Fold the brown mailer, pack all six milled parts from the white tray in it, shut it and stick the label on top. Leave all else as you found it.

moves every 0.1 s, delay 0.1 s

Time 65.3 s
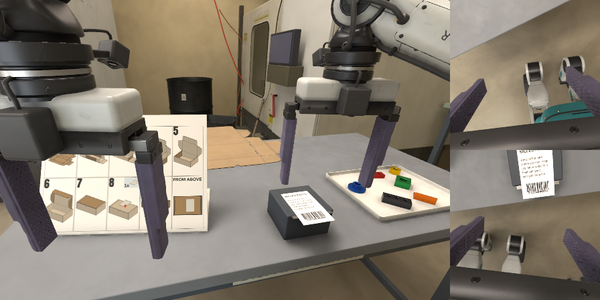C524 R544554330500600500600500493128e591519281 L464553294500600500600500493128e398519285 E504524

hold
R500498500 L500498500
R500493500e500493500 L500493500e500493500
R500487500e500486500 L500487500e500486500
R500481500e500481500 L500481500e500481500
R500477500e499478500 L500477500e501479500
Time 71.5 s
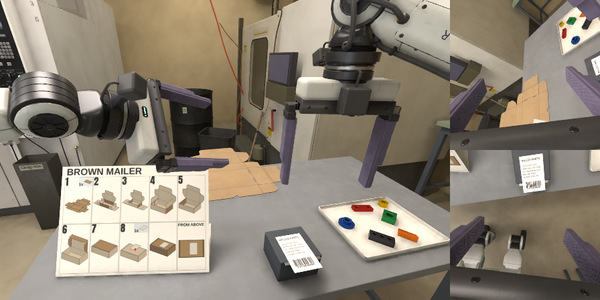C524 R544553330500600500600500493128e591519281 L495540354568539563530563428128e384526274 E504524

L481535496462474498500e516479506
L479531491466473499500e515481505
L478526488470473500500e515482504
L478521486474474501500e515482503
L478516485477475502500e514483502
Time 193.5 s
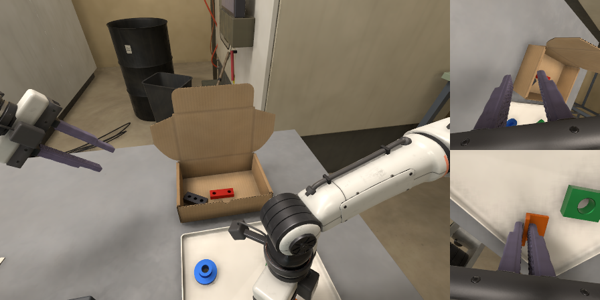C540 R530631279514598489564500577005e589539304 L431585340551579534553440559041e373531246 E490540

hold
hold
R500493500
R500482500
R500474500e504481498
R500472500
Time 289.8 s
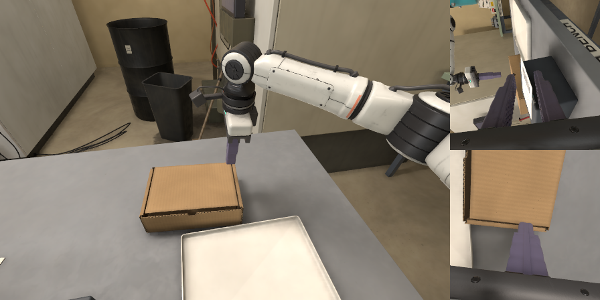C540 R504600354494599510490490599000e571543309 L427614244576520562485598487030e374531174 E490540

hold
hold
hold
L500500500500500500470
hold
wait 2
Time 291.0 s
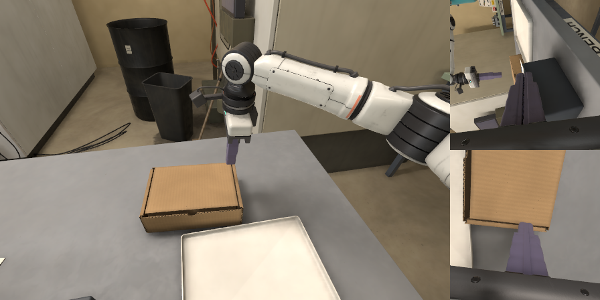C540 R504600354494599510490490599000e571543309 L429614246576519563485598488000e372532176 E490540

L499483500
L502472508
L507468521
L511472536500501500500
L514480548500502500500
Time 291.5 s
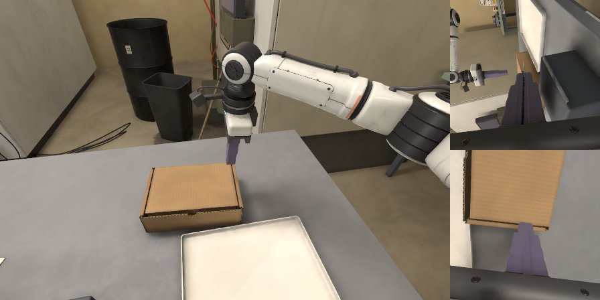C540 R504600354494599510490490599000e571543309 L431603252575521562484598487000e376525172 E490540

L517486555500502499500
L517488557
L517488558501501499500
L517489558
L518490558501501500500
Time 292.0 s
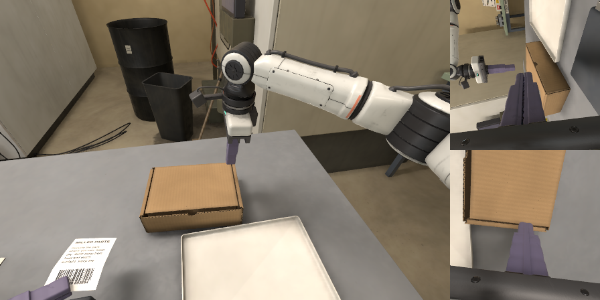C540 R504600354494599510490490599000e571543309 L440595282578520559485598488000e369533185 E490540

L520491557
L523494555500500500500
L528498553500500500500
L534503550e503522558
L539509545501500500500e508522558
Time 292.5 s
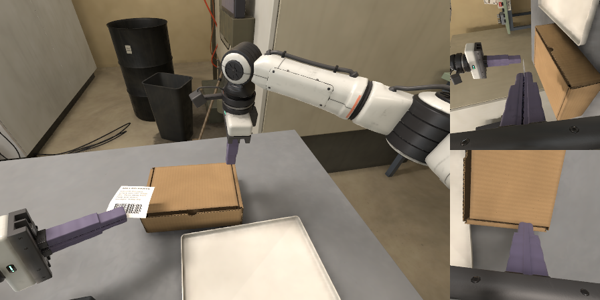C540 R504600354494599510490490599000e571543309 L453592311580519557485598488000e364547211 E490540

L542514539e514527554
L544518535
L540516530
L532513523
L520510515
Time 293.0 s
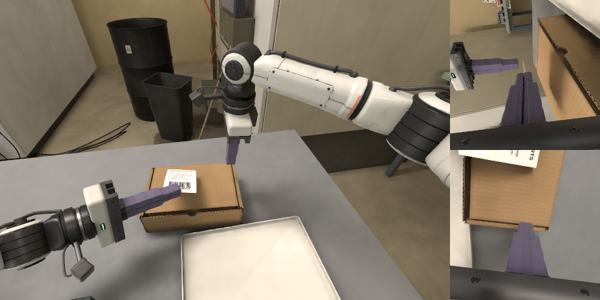C540 R504600354494599510490490599000e571543309 L475599330580518557485598489000e372560238 E490540

L509506506
L502502501
hold
hold
R487502500 L500511500
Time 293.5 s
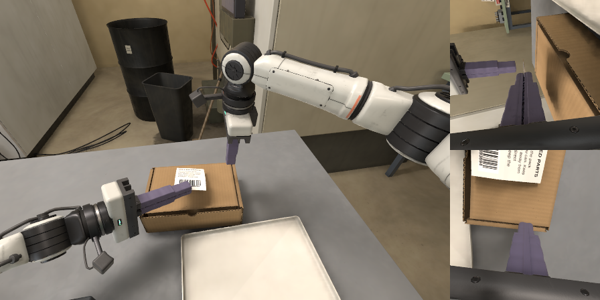C540 R504600354494599510490490599000e571543309 L479601333580519557485598489000e375565243 E490540

R473503500499500499500 L499521500
R459505499498500498500 L498524500
R452507499 L499521500
R452514498499500499500 L500512500
R459520499
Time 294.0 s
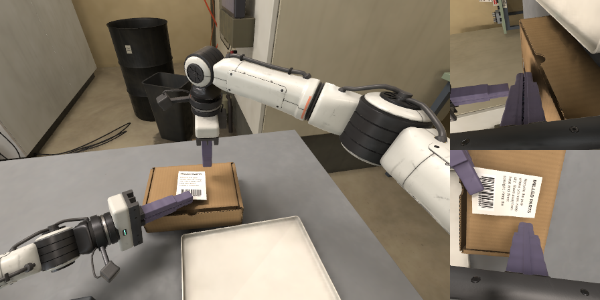C540 R485603354496600507490493599000e554543309 L479611333580519557485598489000e377570242 E490540

R476524500
R492525500 L500500500499500500500
R500521500e501508500
R501516500e501505501
R501509501500500500500
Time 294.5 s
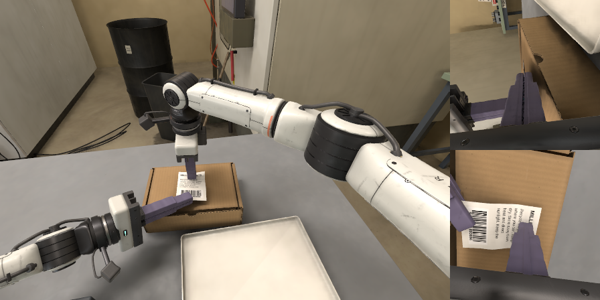C540 R476615354496600507490493599000e541548307 L478611333580519557485598488000e377571242 E490540

R501509501
hold
hold
L500500499500500501514
L500500499500500501512
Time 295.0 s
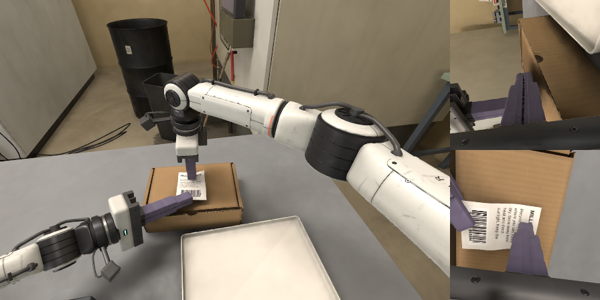C540 R476615354496600506490493599000e541548307 L478611333580518557486598488000e378571243 E490540

hold
hold
L494499496
L484497489
L476494485
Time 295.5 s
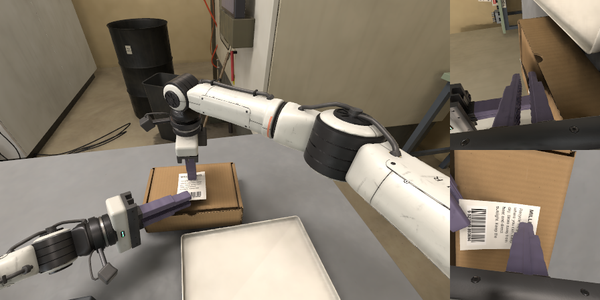C540 R476615354496600506490493599000e541548307 L476611332580519557485598488013e377570242 E490540

L473490487
L474485494
L477480502
R500503500 L480476507
R500498500 L481474508
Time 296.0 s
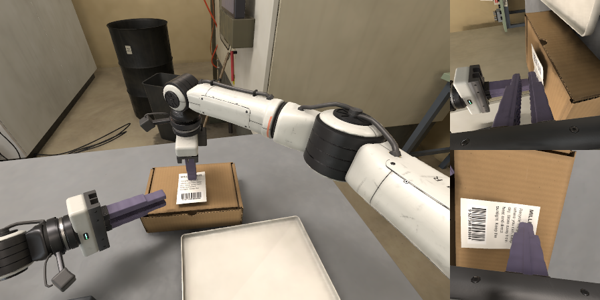C540 R477615354497600507490493599000e541548307 L463602328579519558485598488013e370560233 E490540

R501494494 L482476508
R502490483 L484479507
R503495478 L489485505
R502504483 L495493502
R501510491
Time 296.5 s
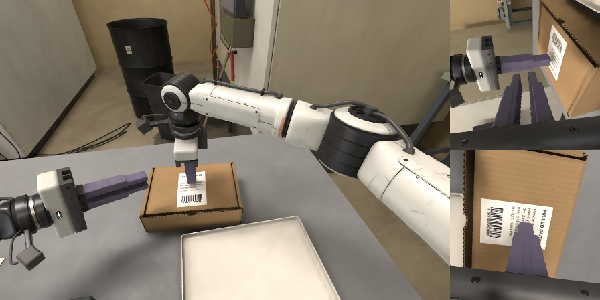C540 R477613347496600507490493599000e546548308 L455592331580519557485598488013e367551232 E490540

R500510497
R500508500
hold
hold
hold
hold
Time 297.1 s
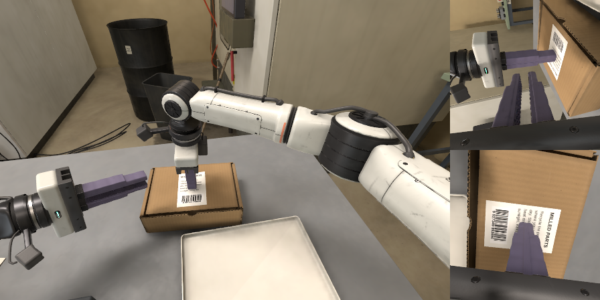C540 R477615346496600507490493599000e547549308 L455592331580519557485598488013e367551232 E490540

hold
R500505500
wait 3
R500502500
R500497500
R501493493
R502490481
R503495477e514497502
R502504482
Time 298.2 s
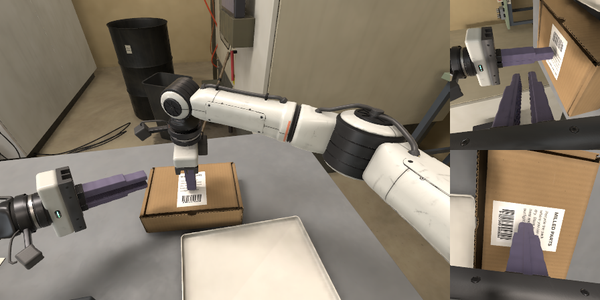C540 R478613342496600507490493599000e550549309 L455592331580519557485598488013e367550231 E490540

R501510490
R500512496
R500509499
R500505500
hold
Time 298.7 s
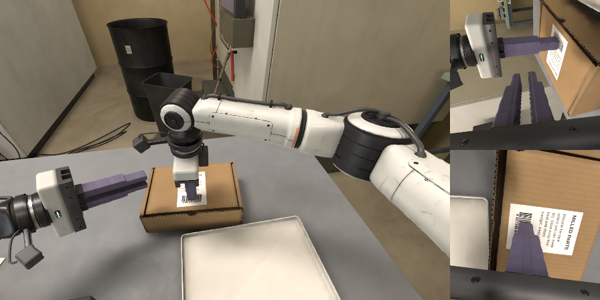C540 R478616337496600507490493599000e552550309 L455591331580519557485598488013e367550232 E490540

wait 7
R500499500
R500488500
R500474500
R500464500
R500471500
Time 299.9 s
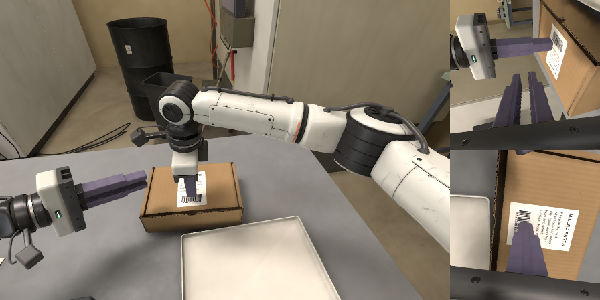C540 R478610337496600506490493599000e552547309 L455592331580519557485598488013e367550231 E490540

R499486500
hold
hold
hold
R511492503500500500540 L499494492500500500540
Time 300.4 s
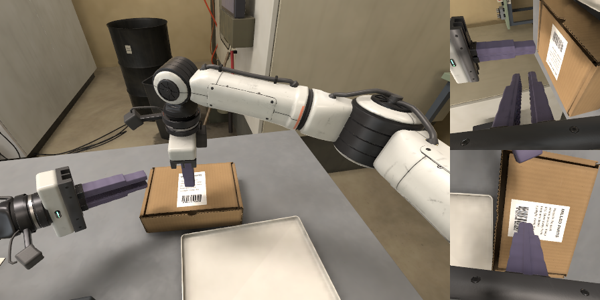C540 R478602337496600506490493599000e552544309 L455592331580519557485598488013e367550231 E490540

R522482506500500500540 L498486484500500500540
R529474507500501500540e525486502 L497480478501500500540
R531472507500500500540 L497479476500500500540
R528476507500500500540 L497482480500501500540
R522482506499500500540 L499487485500501500540
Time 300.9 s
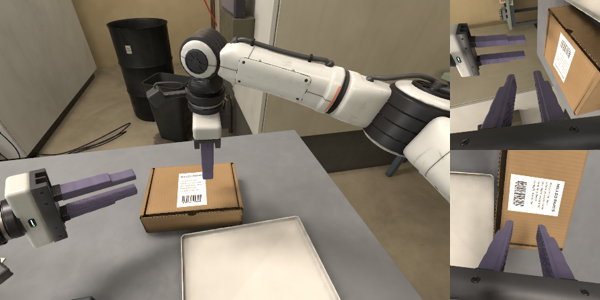C540 R491591340496600507490493599049e562539310 L454583321579519558485598488040e365546222 E490540

R512490503499500499540 L499493492500500500540
R504497501500500499523 L499497497500500500540
L500500500500501499540
L500500500500501499533
L500500500500500500500
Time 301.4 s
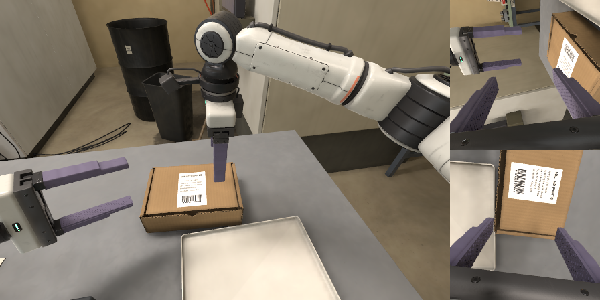C540 R496588341496600506490493599100e566537310 L453581318580519557485598488099e364544217 E490540

L500500500
hold
hold
hold
hold
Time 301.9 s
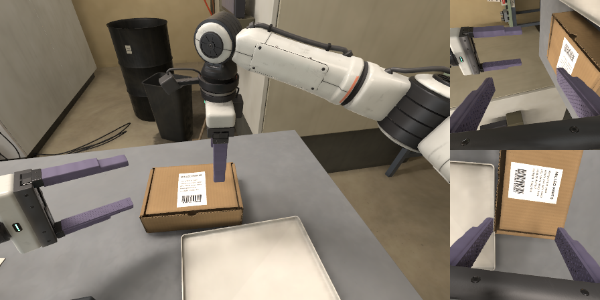C540 R496588341496600506490493599100e566537309 L453581318580519557485598488100e364544217 E490540

hold
hold
hold
hold
hold
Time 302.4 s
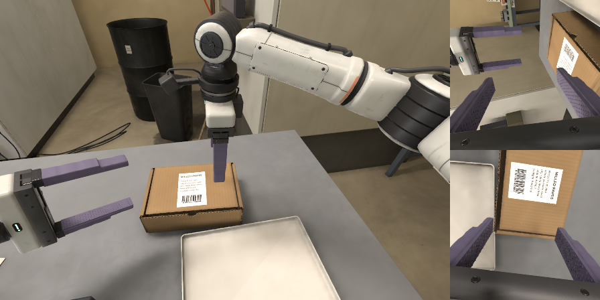C540 R495588341496600506490493599100e566537310 L453581318580519557485598488100e364544217 E490540

done
